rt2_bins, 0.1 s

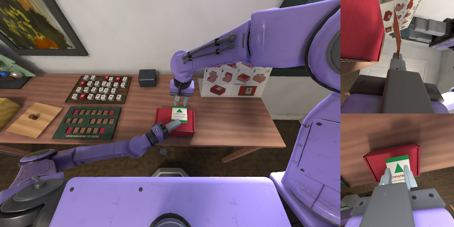R 459 -48 919, 0 0 -100, -8 -100 0, 34. L 368 -35 879, 55 -83 0, 0 0 100, 0. Base. Head 0 58. Camera 119 0 1363, 53 0 -85, 0 -100 0

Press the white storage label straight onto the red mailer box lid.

0 128 128 121 128 128 128 162 128 128 122 128 128 127 255 128 128 128 128 128
